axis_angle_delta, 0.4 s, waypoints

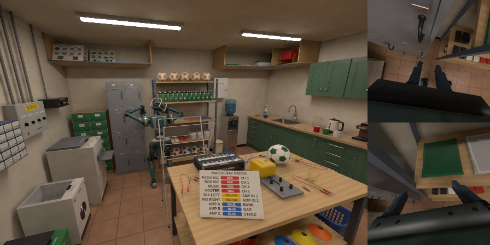R 412 -198 333, 72 7 -69, 10 -100 -1, 110. L 407 204 315, 43 -4 -90, -9 -100 0, 32. Base. Camera -2443 503 862, 91 -35 -23, -36 -93 -1

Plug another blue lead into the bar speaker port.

right position: 0.0 -0.1 -0.1
left position: 0.0 -0.1 0.0
base: -0.1 -6.2 -0.6
